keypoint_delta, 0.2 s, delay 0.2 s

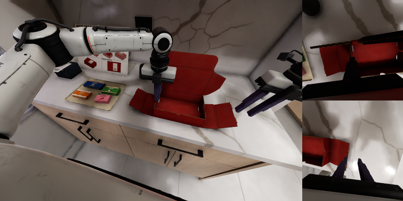R 390 338 249, -17 98 4, 95 17 -27, 41. L 30 364 349, 0 100 1, 97 0 -25, 0. Base. Head 16 48. Camera 1347, 0 74 67, 100 0 0

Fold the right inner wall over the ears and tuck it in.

R505536499480491507493502503 L499509500505499496496499498 B500500500
